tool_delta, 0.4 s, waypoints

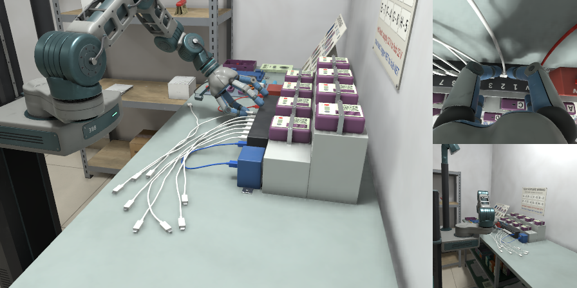R 96 422 1131, 68 70 -22, 66 -46 59, 86, tips 0 -22 157, 19 0 156, 0 82 158, -86 0 158. Base. Camera 1276, 0 44 90, 100 1 0

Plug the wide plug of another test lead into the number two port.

R498504504500500500484t500513494i483500491m500500500r500500500 B500500500
